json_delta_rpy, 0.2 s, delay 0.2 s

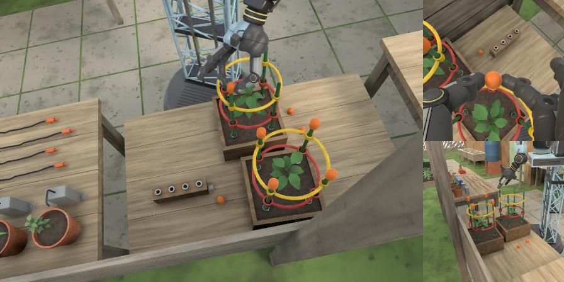R 439 345 469, 60 -16 -78, -24 -97 1, 19, tips 0 -23 175, 30 90 178, 0 20 178, -30 103 174. Base. Camera 903 534 1158, -36 -24 -90, -35 93 -11

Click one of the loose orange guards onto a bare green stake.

{"arm": {"position": {"x": -0.6, "y": -1.9, "z": -7.3}, "grip": 0.03, "ring": {"ring_x": 0.0, "ring_y": 1.2, "ring_z": -0.3}}}
